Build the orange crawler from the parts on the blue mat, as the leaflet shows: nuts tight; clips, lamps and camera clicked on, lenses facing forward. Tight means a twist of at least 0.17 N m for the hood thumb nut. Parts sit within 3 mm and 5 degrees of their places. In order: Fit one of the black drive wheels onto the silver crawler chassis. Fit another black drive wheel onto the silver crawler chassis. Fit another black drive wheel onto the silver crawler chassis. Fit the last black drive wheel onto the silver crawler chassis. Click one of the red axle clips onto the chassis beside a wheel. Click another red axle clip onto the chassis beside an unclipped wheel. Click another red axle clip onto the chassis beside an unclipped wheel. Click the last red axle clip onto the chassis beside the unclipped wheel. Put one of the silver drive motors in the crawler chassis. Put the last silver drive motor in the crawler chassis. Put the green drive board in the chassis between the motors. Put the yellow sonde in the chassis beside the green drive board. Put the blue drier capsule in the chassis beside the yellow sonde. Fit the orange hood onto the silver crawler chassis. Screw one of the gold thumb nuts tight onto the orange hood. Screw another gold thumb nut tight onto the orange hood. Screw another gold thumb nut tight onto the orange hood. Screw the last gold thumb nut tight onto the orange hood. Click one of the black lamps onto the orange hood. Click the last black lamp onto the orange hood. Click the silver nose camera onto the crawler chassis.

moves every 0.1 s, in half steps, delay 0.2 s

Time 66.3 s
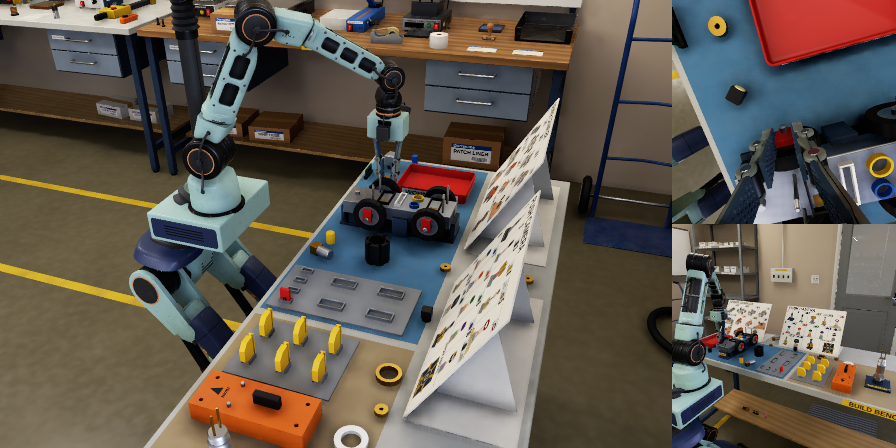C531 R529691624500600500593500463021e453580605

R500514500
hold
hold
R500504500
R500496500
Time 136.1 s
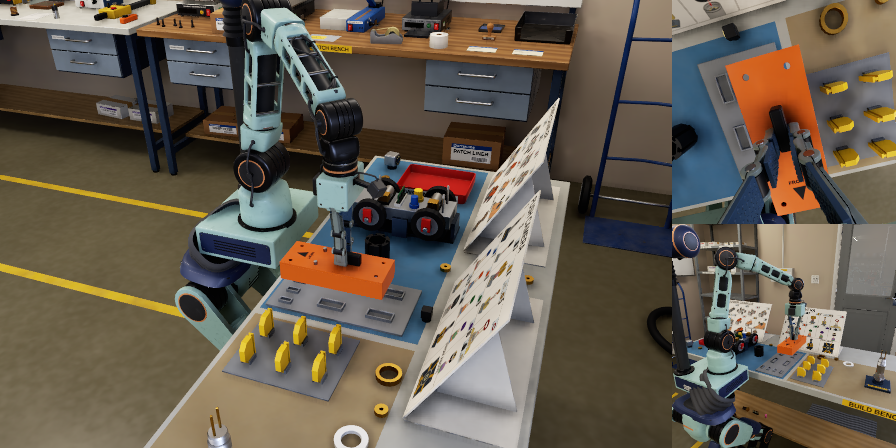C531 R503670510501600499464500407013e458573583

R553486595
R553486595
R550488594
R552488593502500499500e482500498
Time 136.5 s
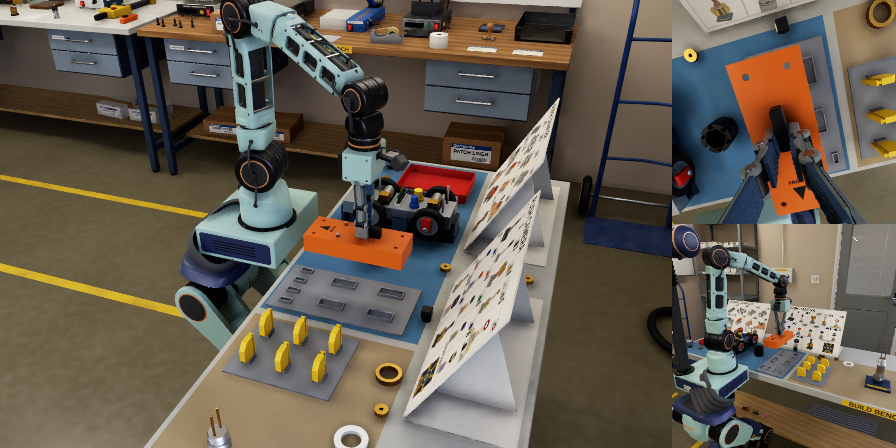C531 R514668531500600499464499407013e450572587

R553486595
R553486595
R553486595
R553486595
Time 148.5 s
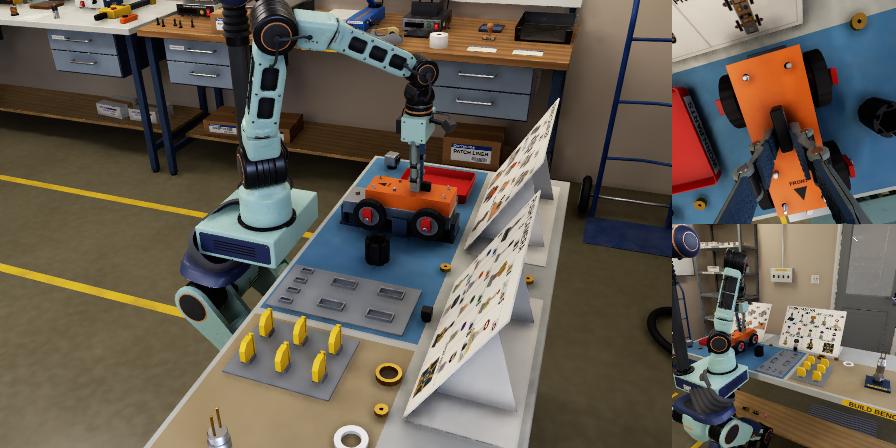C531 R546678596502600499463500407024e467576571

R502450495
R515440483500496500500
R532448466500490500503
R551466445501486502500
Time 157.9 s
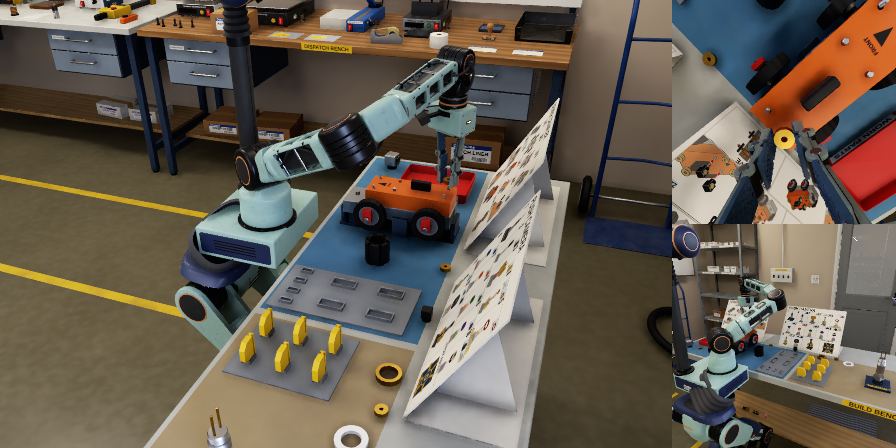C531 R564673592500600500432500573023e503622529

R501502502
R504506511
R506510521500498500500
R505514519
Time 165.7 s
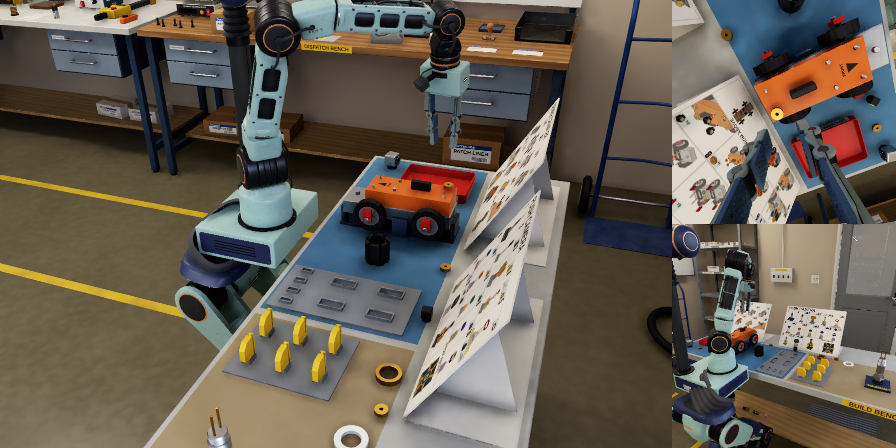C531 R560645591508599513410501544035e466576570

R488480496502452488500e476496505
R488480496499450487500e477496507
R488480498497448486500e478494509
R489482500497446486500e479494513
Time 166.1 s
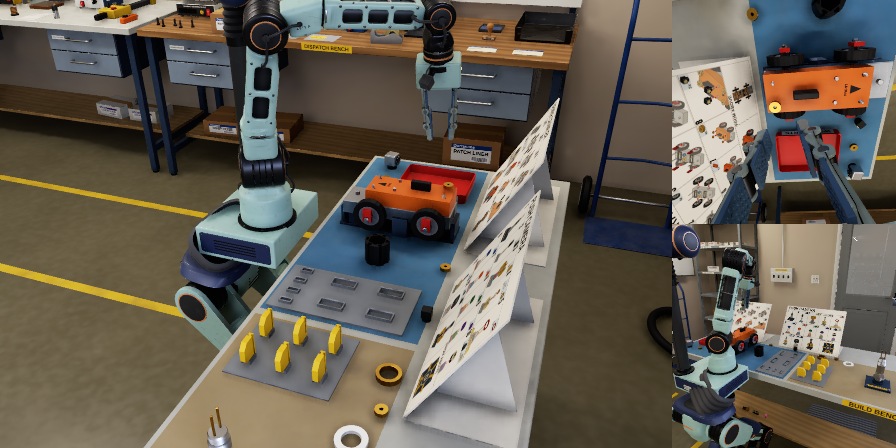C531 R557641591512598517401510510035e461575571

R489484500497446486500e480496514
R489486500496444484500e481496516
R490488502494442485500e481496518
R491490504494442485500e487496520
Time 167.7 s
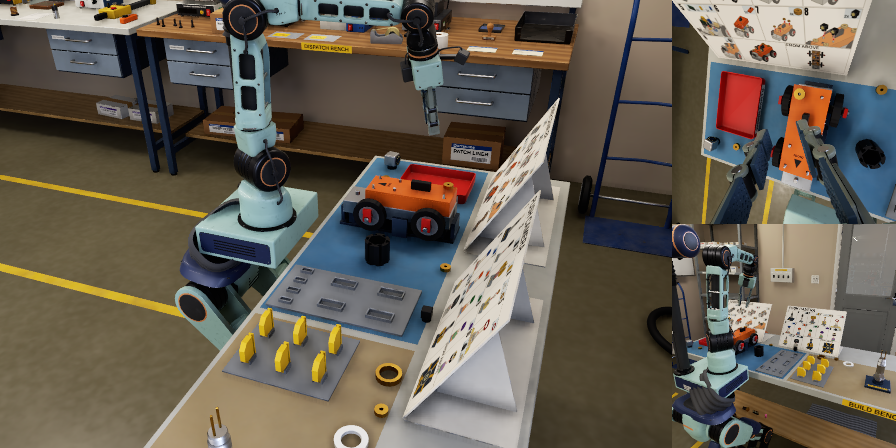C531 R553637591518595527518524405035e454572587

R505514496497444482500
R507516497495444483500
R506520500490440485500
R508524503481430486500
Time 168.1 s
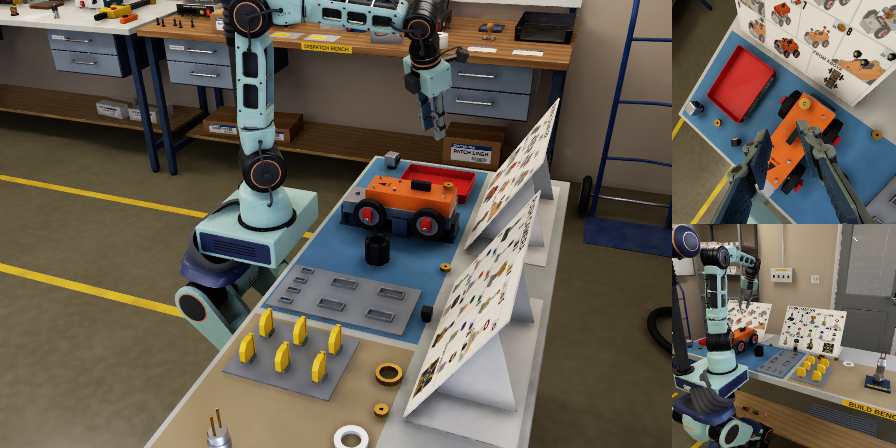C531 R554641591517593532559516421035e457572589

R509526505476424488500
R509524507475424491500e527502504
R511522506477424492500e527504498
R512522502479420491500
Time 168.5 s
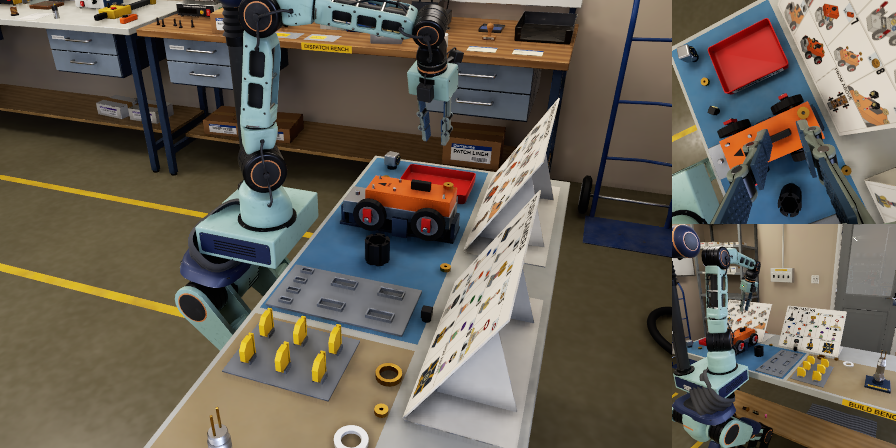C531 R556645591512595527589502454035e461572590

R513522506482424492500
R510516509484430493500
R510516504486434497500
R512514504488438496500e520504492
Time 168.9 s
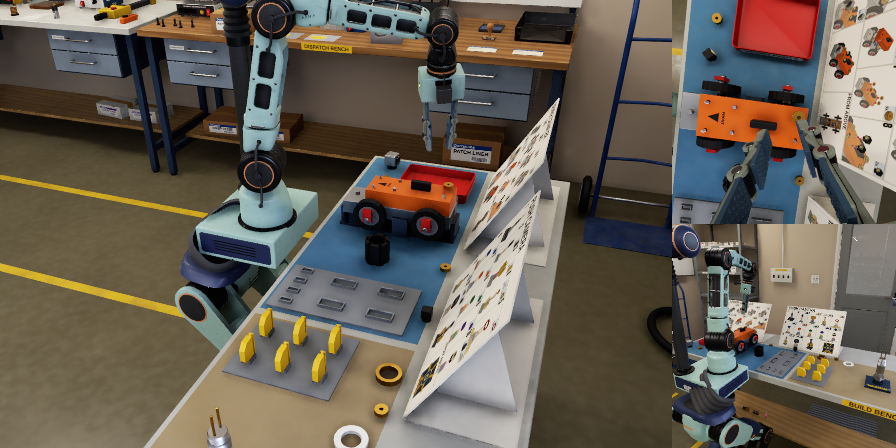C531 R558651593505599516598493516035e468574590

R512512504490440497500e517504489
R509508501492444497500e516504492
R510510504493446498500e517504493
R510508504493450498500e515504494
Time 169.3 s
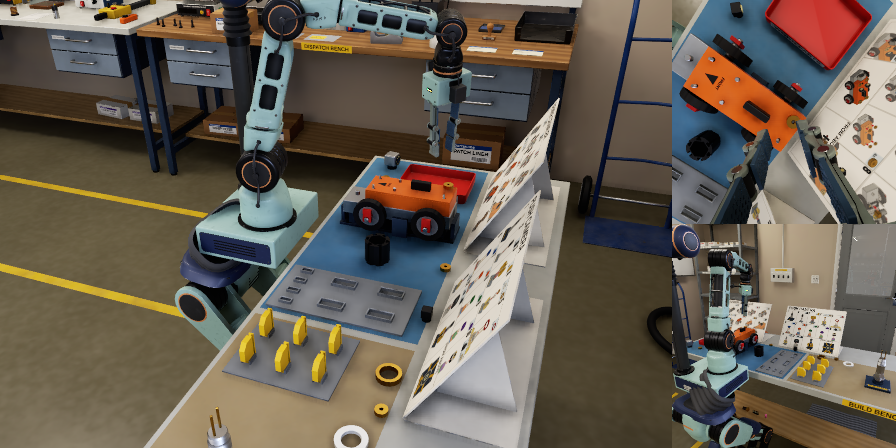C531 R561653594501600508580494560035e473575589

R510506503495454498500e512504493
R510506503496458500500e512504493
R510504503496462500500e510502494
R510504503497466499500e509502494
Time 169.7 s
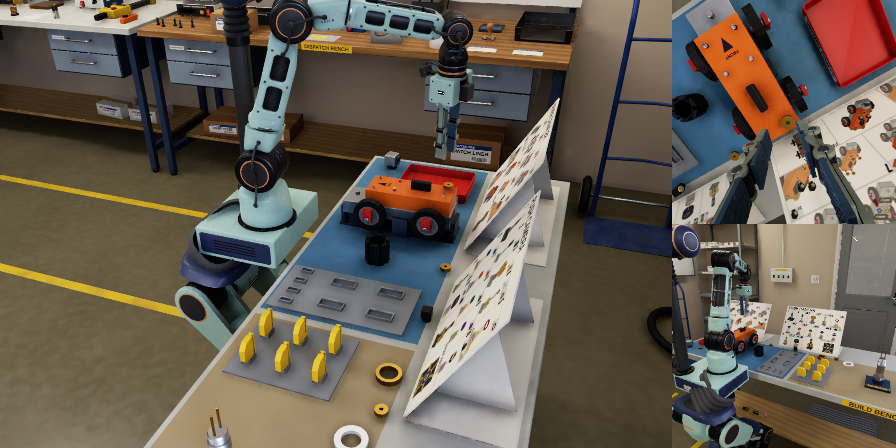C531 R563655594500600504553497585035e476576587

R507504502497470499500e507502495
R506502500497474499500
R505502502497478499500
R503502501498484501500
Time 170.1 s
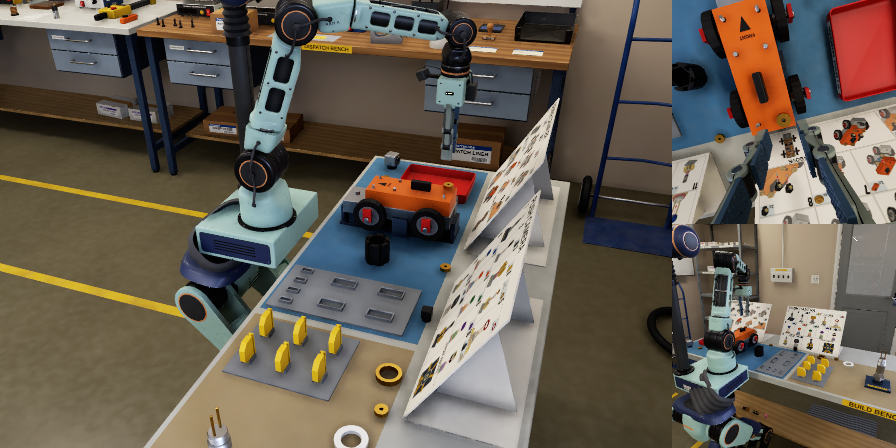C531 R565656595500600502533499595035e477576586

R503500501500488500500
R503500501500490500500
hold
hold
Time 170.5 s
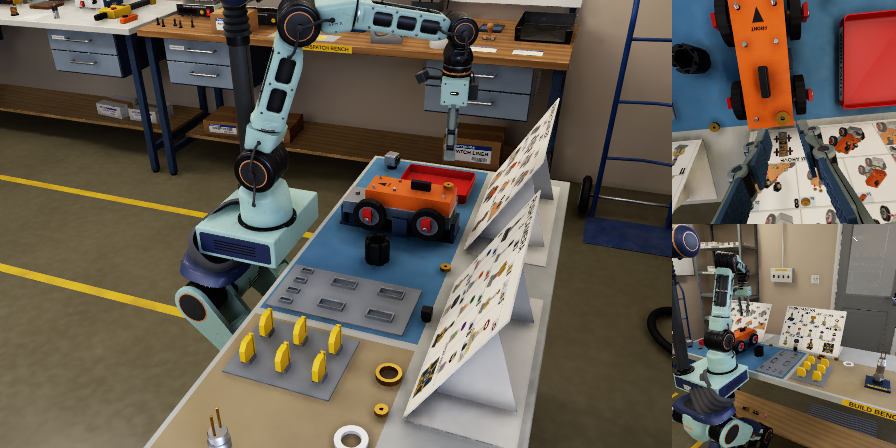C531 R565656595500600500519500598035e478576586

hold
R502522499
R501544497
R500558496
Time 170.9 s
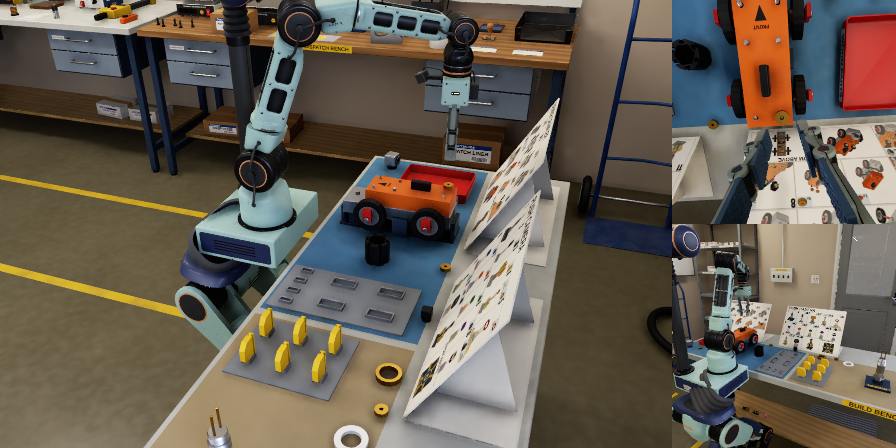C531 R566657595500600500517500599035e479576586

R500560496499500498500
R503558497
R501550497
R501542497
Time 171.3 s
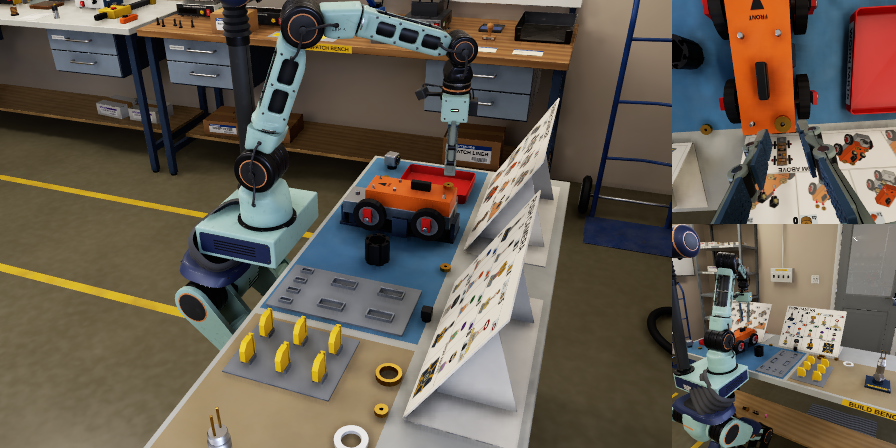C531 R566669594500600500517500598035e481577585

R500532500
R500518500
hold
hold
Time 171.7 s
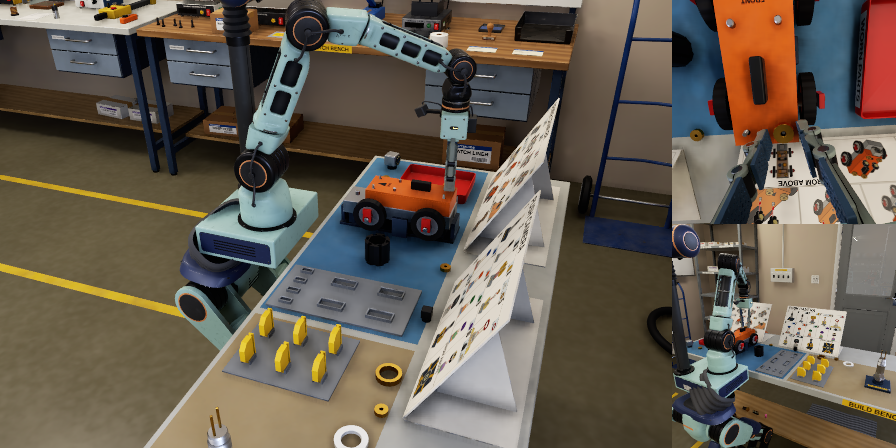C531 R566677594500600500517500599035e483578584

hold
hold
R498500501500500500465
hold
hold
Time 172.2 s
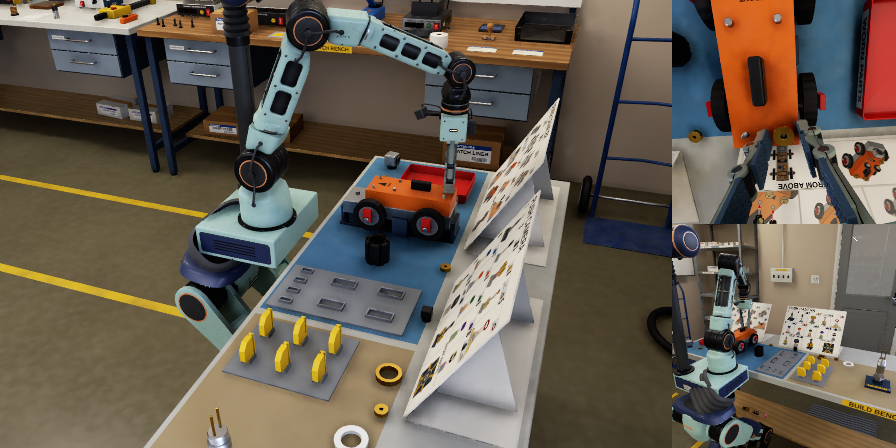C531 R566678594500600500517500599032e483578584

hold
hold
hold
R501500502500508500500
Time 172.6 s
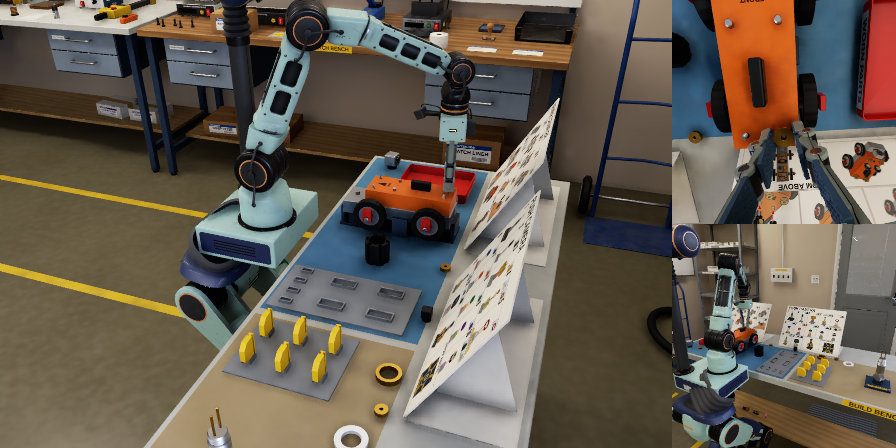C531 R566678594500600500517500598024e483578584

R501500502500548500500
R501500502500590500500
R501500504500610500500
R501500504500616500500
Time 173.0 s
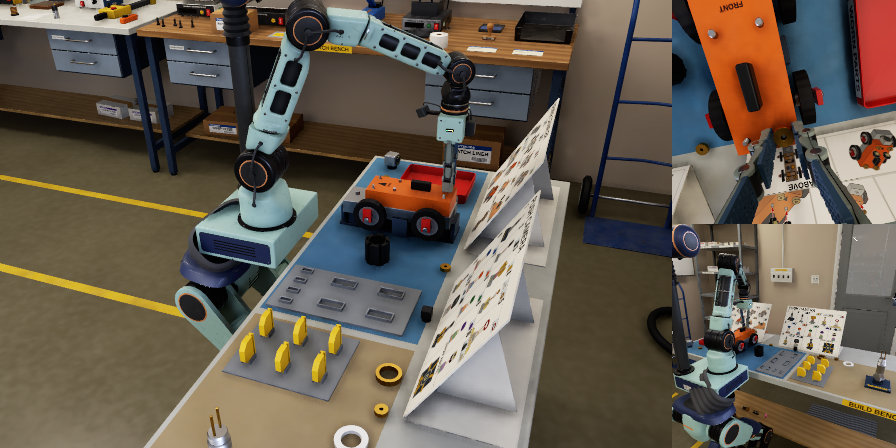C531 R566678594500600500549500587023e483578585

R503500503499616498500
R504500505499612498500
R504500505500614500500
R506500504502614499500
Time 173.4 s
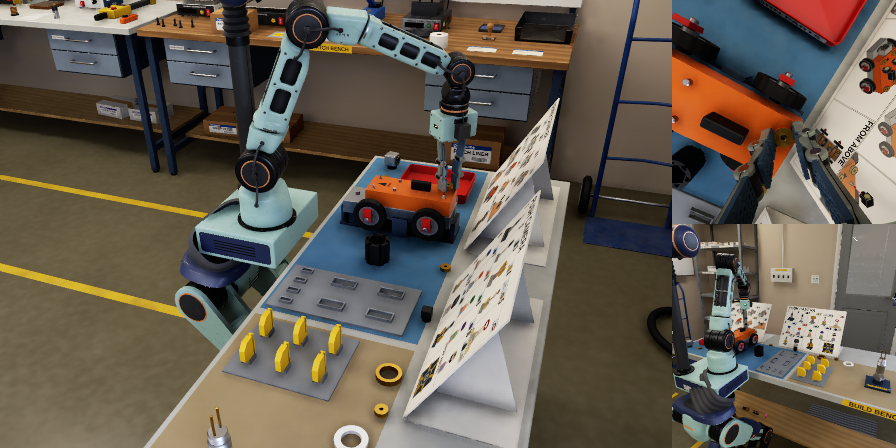C531 R565678594500600499598500518023e483578588

R506500504499614498500
R506500504499614498500
R508500503501614497500
R508500503501614497500
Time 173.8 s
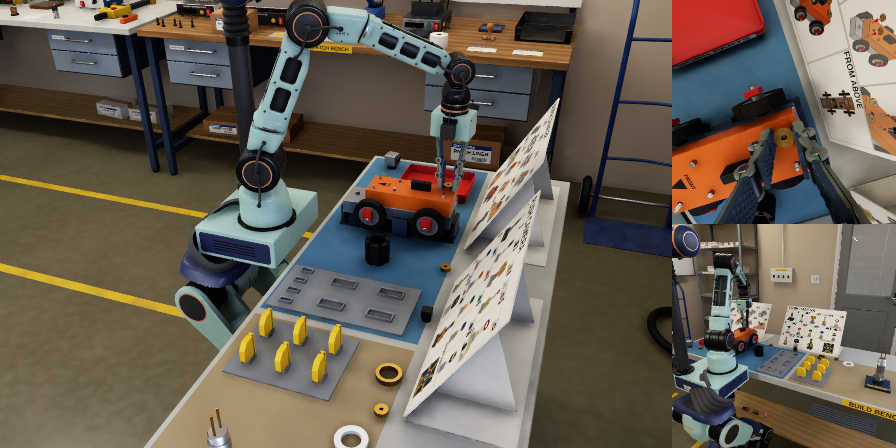C531 R565678594499600499578500437023e483578590

R508500503499612498500
R507500502499616498500
R507500502501614497500
R507500502501614497500
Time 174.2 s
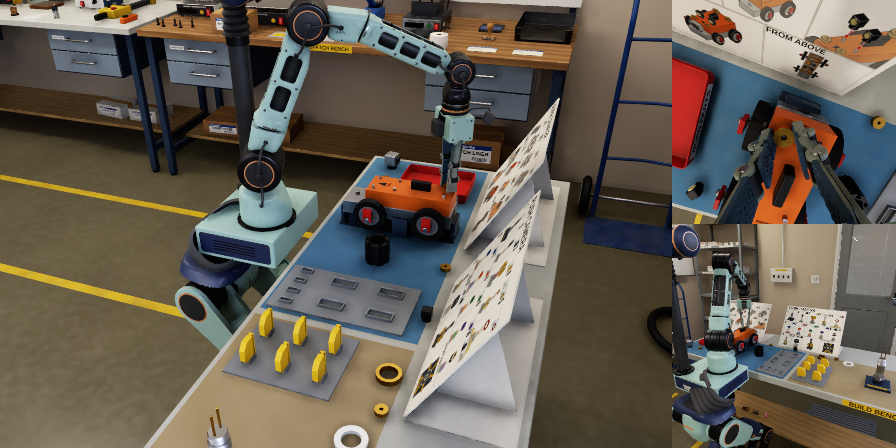C531 R565678594499600500503500400023e483578592

R506500500499616498500
R506500500499614498500
R506500500499616498500
R506500500497616499500
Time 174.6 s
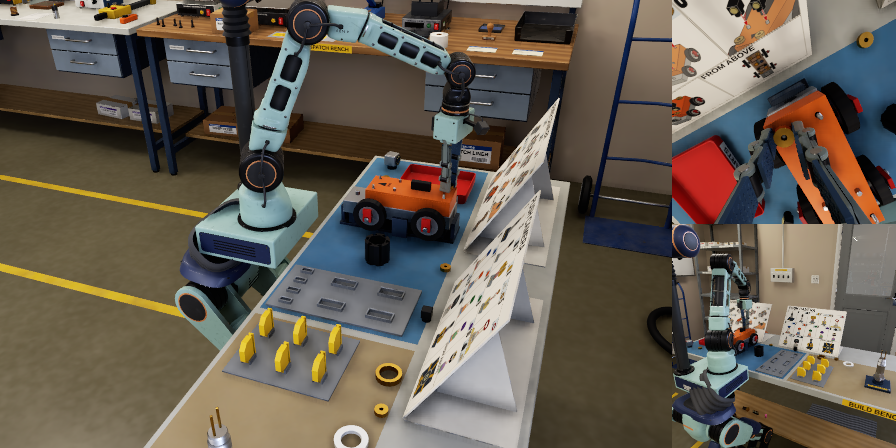C531 R566678594499600500426500432023e483578594

R504500500497616499500
R504500499497614499500
R504500499499614498500
R502500499499616498500
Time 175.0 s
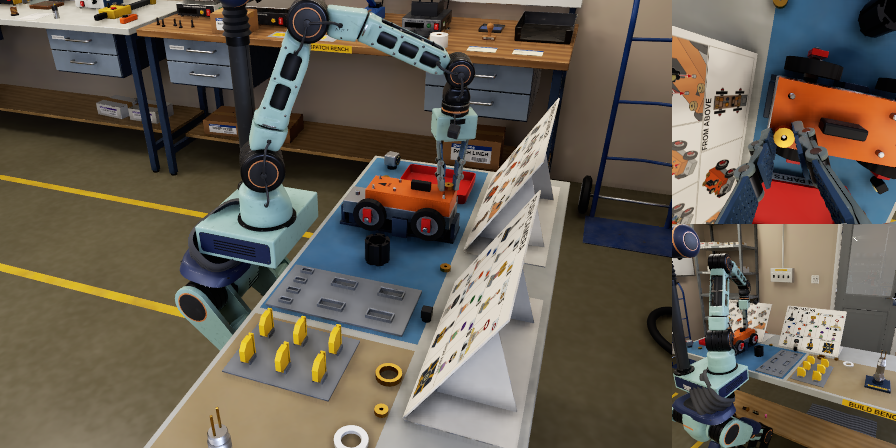C531 R566678594499600500400499501023e483578595

R503500501497614499500
R503500501498614501500
R501500502500616500500
R501500502499606498500
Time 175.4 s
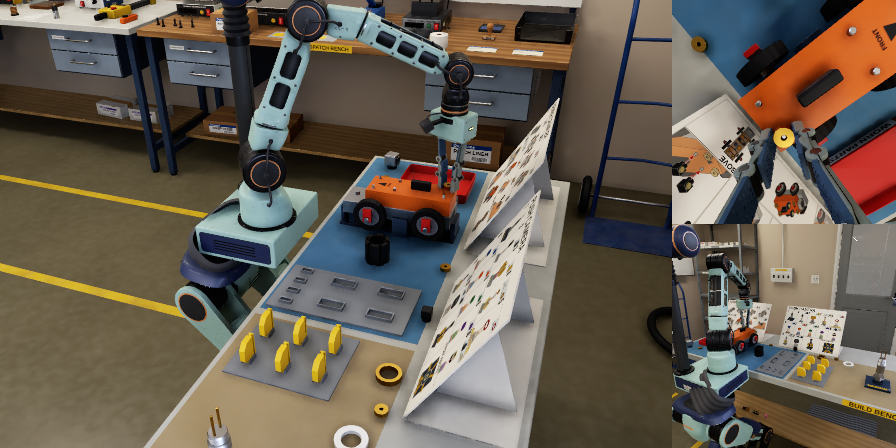C531 R566678594500600500436500577023e483578597

R501500502500568500500
R501500502500524500500
hold
R501500502500500500500
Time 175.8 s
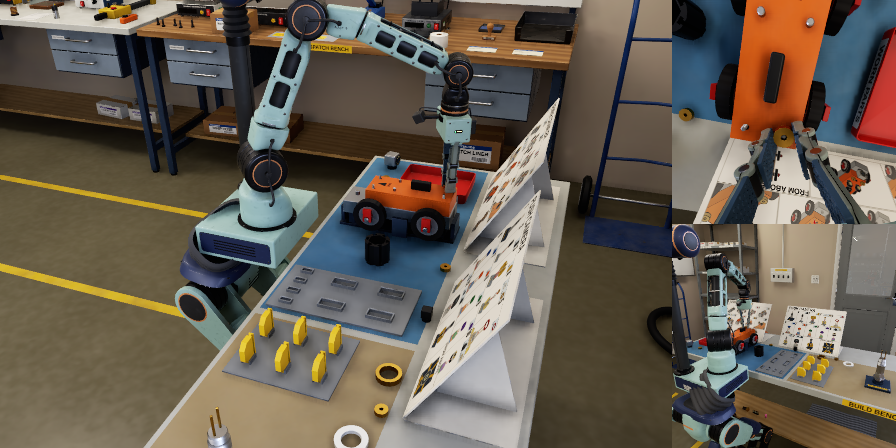C531 R566678594500600500493500600023e483578599

hold
R501500502500500500510
R501500502500500500507
hold
hold
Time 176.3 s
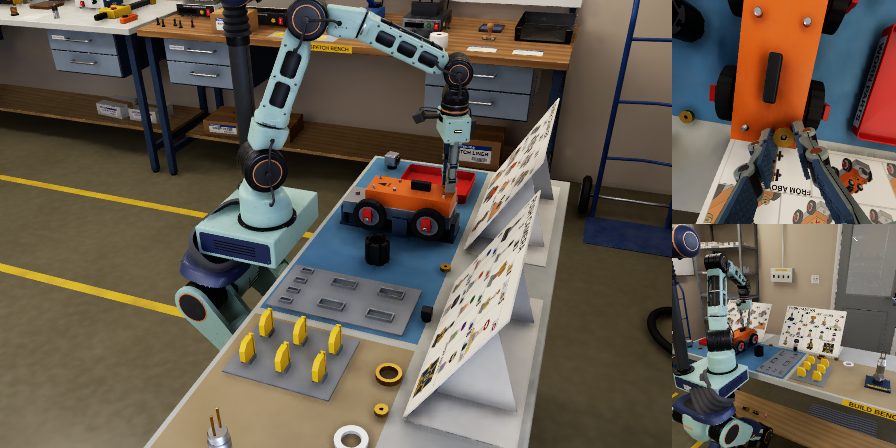C531 R566678594500600500493500600032e483578599

R500500500500490500500
R500500500500450500500
R500500500500406500500
R499500498500388500500
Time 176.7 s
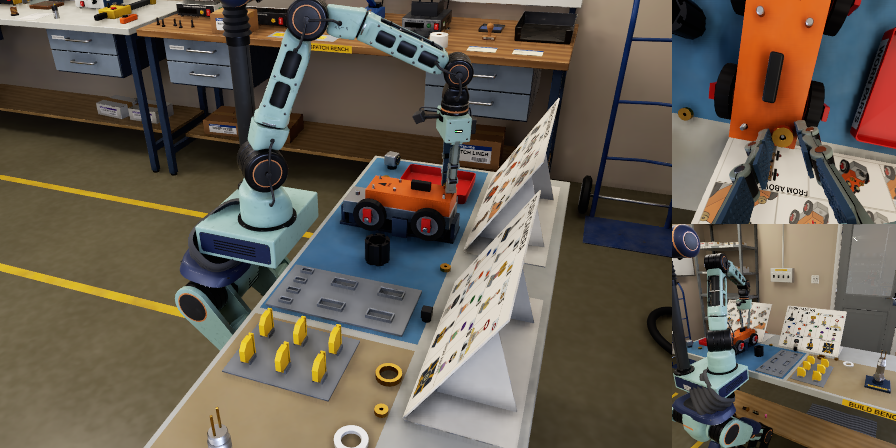C531 R566678594500600500477500597031e483578599

R499500498502382499500
R500500500502382499500
R500500500500382500500
R500500500500382500500
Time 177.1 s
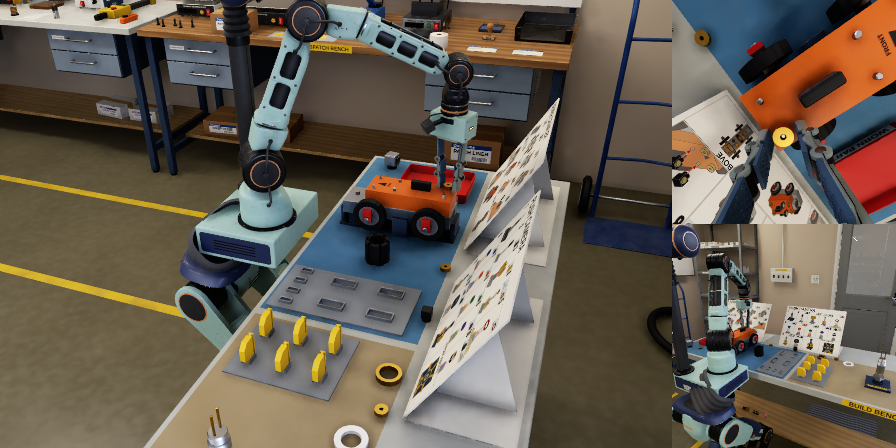C531 R566678594500600500411500546031e483578596

R500500500500384500500
R499500498500382500500
R500500500500380500500
R500500500500384500500
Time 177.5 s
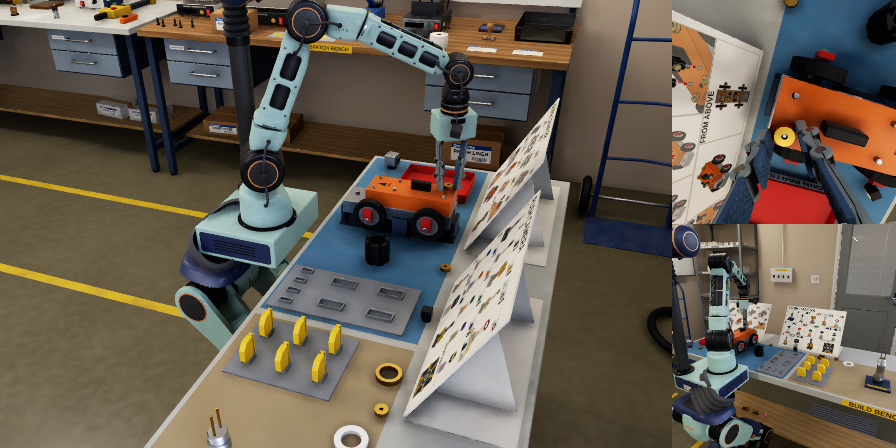C531 R566678594500600500404500471031e483578595

R500500500500382500500
R499500498500382500500
R500500500501382502500
R500500500501382502500
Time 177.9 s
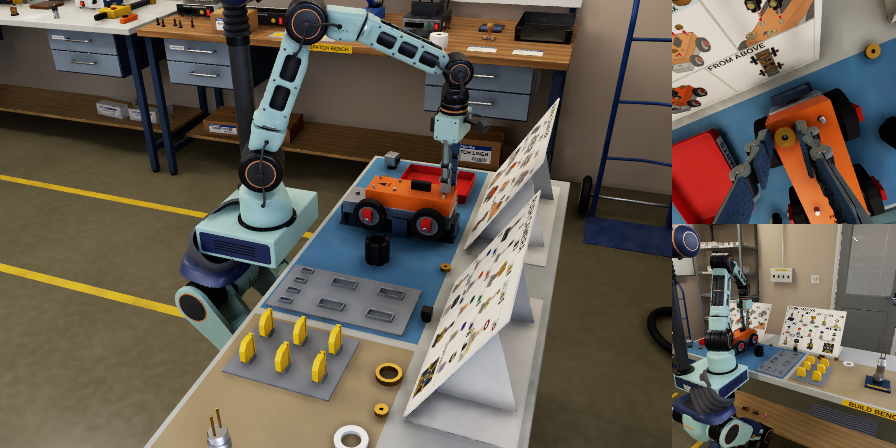C531 R566678594501600500472500404031e482577592

R502500499500382500500
R502500499500382500500
R500500500500382500500
R500500500500384500500
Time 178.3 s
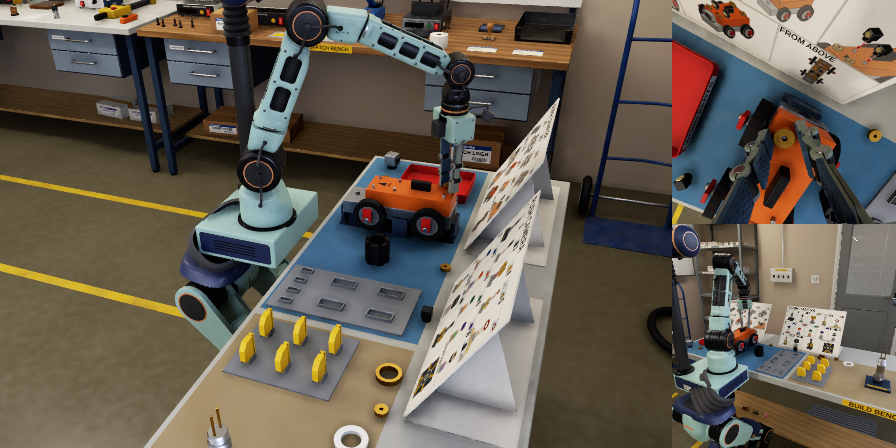C531 R566678594500600500557500418031e483578589

R499500498500384500500
R500500500500382500500
R500500500500380500500
R500500500500382500500
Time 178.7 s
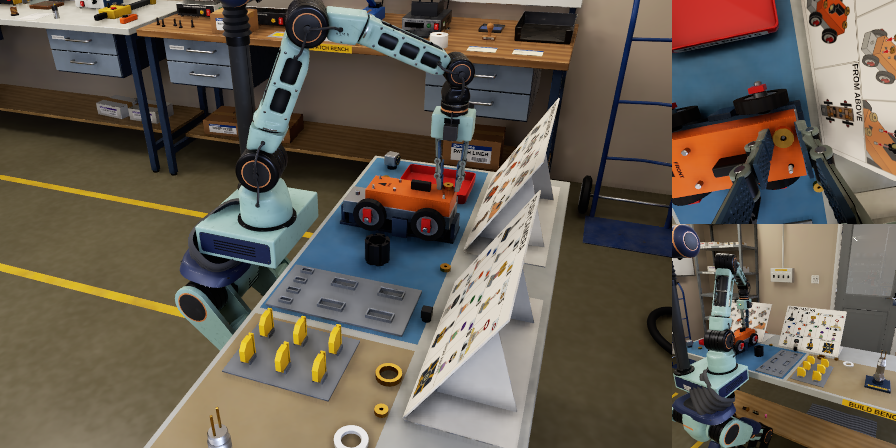C531 R566678594500600500600500492031e483578587

R500500500501382502500
R500500500501384502500
R499500498500382500500
R499500498502382499500e496500495
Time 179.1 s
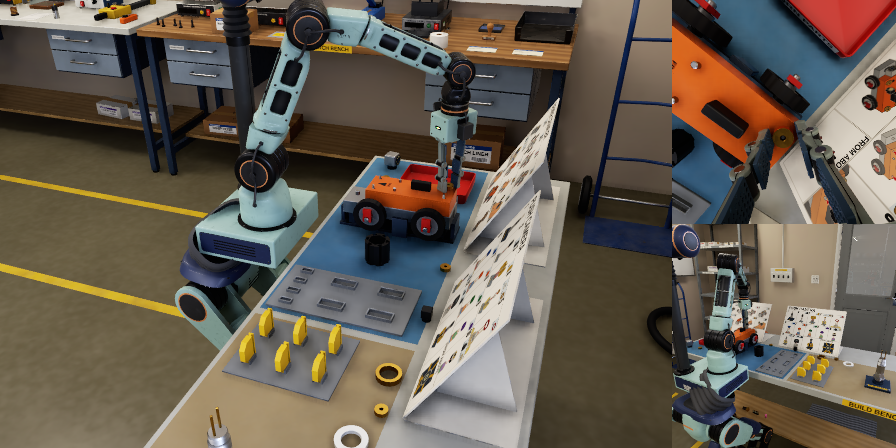C531 R566678594500600500569500572031e483578584

R500500500502392499469
R501500502500432500500
R500500500
hold
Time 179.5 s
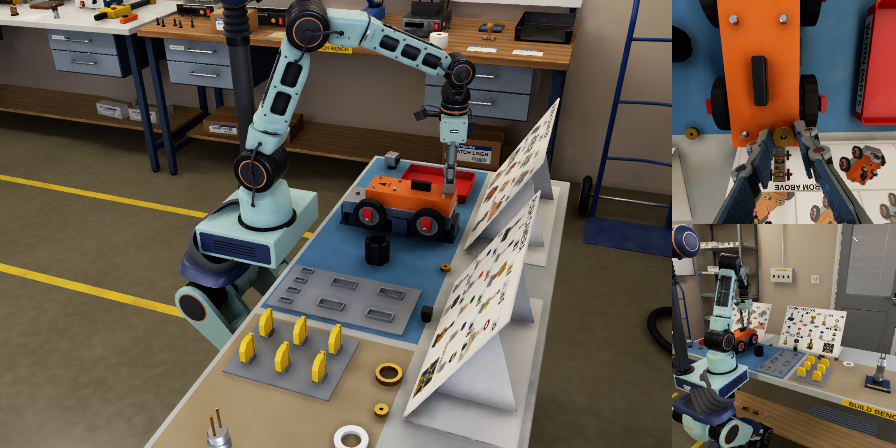C531 R566678594500600500503500600024e483578583

R500500500500500500500
hold
hold
R500500500500550500500
R500500500500598500500
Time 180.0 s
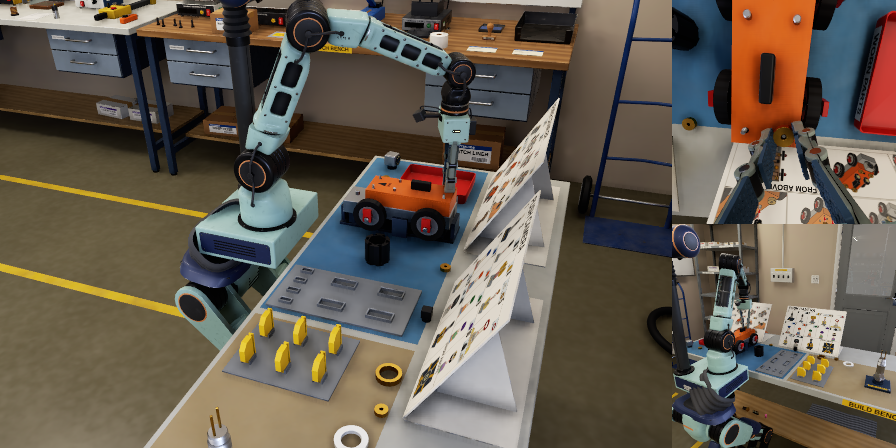C531 R566678594500600500502500600023e483578583

R500500500500616500500
R501500502500618500500
R501500502500620500500
R501500502498618501500
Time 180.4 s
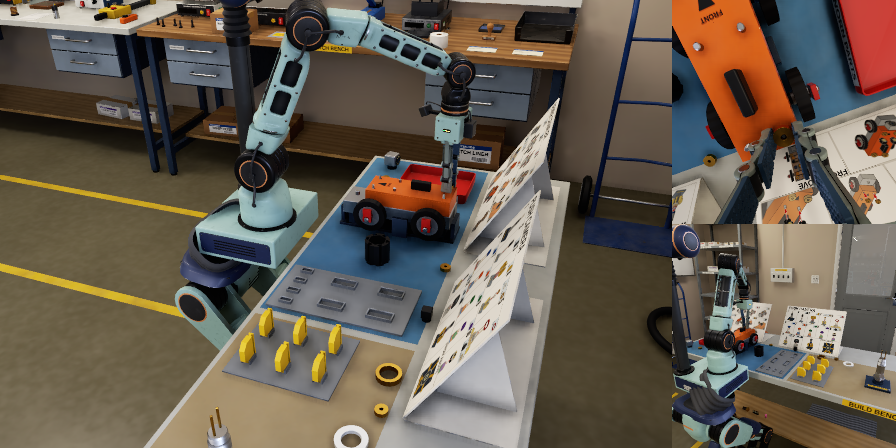C531 R566678594500600500565500576023e483578585

R501500502498616501500
R501500502500616500500
R501500502500618500500
R501500502500620500500
